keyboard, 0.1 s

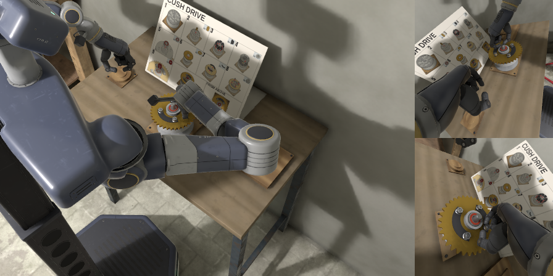R -80 1128 867, -1 100 0, -11 0 99, 7, tips 17 31 107, 18 63 108, 6 43 74, -10 40 66, -21 39 60. L -291 1073 984, 3 97 -25, -99 0 -11, 7, tips 17 -32 106, 18 -63 107, 7 -43 74, -10 -40 66, -22 -39 59. Base. Camera 1226, 0 83 56, 100 0 0

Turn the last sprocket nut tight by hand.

R> d7 w5 x1 L> a1 w1
